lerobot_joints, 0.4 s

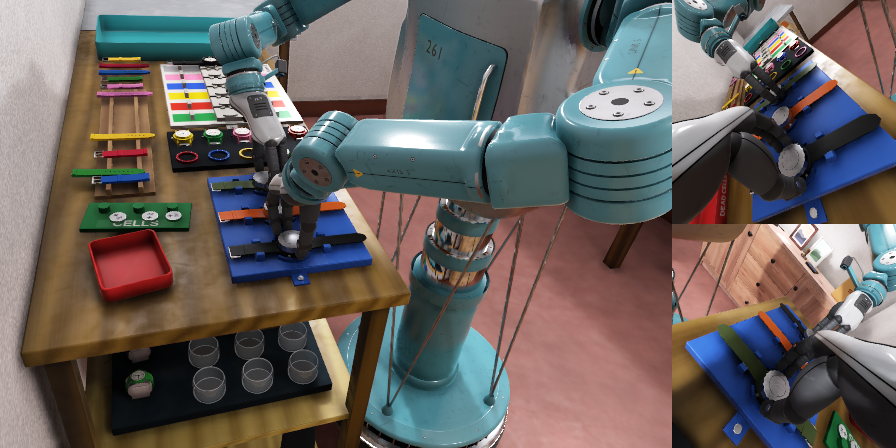R joints 45 43 -53 112 77 -69 -38, 398 -118 838, 0 -1 -100, 2 100 -1, 46, tips 16 16 124, 24 77 125, 6 77 125. L joints 87 35 -104 100 98 -39 -36, 437 58 836, 0 1 -100, 1 100 1, 46, tips 14 -17 124, 24 -77 125, 7 -78 125. Torso joints 287. Base. Camera 736 593 1297, -47 -67 -57, -86 51 11
{"right_j1.pos": 45.0, "right_j2.pos": 43.3, "right_j3.pos": -52.6, "right_j4.pos": 112.2, "right_j5.pos": 76.6, "right_j6.pos": -69.1, "right_j7.pos": -37.8, "right_grip.pos": 48, "right_thumb_x.pos": 16.3, "right_thumb_y.pos": 16.2, "right_thumb_z.pos": 124.2, "right_index_x.pos": 23.9, "right_index_y.pos": 76.9, "right_index_z.pos": 125.2, "right_middle_x.pos": 6.0, "right_middle_y.pos": 77.0, "right_middle_z.pos": 124.8, "left_j1.pos": 86.7, "left_j2.pos": 35.4, "left_j3.pos": -104.0, "left_j4.pos": 99.5, "left_j5.pos": 98.4, "left_j6.pos": -39.2, "left_j7.pos": -36.0, "left_grip.pos": 48, "left_thumb_x.pos": 14.1, "left_thumb_y.pos": -16.6, "left_thumb_z.pos": 124.1, "left_index_x.pos": 24.3, "left_index_y.pos": -77.1, "left_index_z.pos": 125.3, "left_middle_x.pos": 6.9, "left_middle_y.pos": -77.9, "left_middle_z.pos": 125.3, "t1.pos": 286.6, "forward.pos": 0.0, "left.pos": 0.0, "turn_left.pos": 0.0}

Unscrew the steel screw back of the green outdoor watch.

{"right_j1.pos": 32.5, "right_j2.pos": 43.6, "right_j3.pos": -48.4, "right_j4.pos": 128.0, "right_j5.pos": 37.8, "right_j6.pos": -69.2, "right_j7.pos": 17.2, "right_grip.pos": 48, "right_thumb_x.pos": 15.0, "right_thumb_y.pos": 17.9, "right_thumb_z.pos": 124.3, "right_index_x.pos": 23.9, "right_index_y.pos": 75.7, "right_index_z.pos": 125.2, "right_middle_x.pos": 6.0, "right_middle_y.pos": 76.7, "right_middle_z.pos": 124.8, "left_j1.pos": 81.4, "left_j2.pos": 22.7, "left_j3.pos": -93.5, "left_j4.pos": 77.5, "left_j5.pos": 114.5, "left_j6.pos": -72.5, "left_j7.pos": -88.3, "left_grip.pos": 48, "left_thumb_x.pos": 15.0, "left_thumb_y.pos": -18.0, "left_thumb_z.pos": 124.0, "left_index_x.pos": 24.3, "left_index_y.pos": -75.5, "left_index_z.pos": 125.3, "left_middle_x.pos": 6.9, "left_middle_y.pos": -76.1, "left_middle_z.pos": 125.3, "t1.pos": 287.3, "forward.pos": 0.0, "left.pos": 0.0, "turn_left.pos": 0.0}
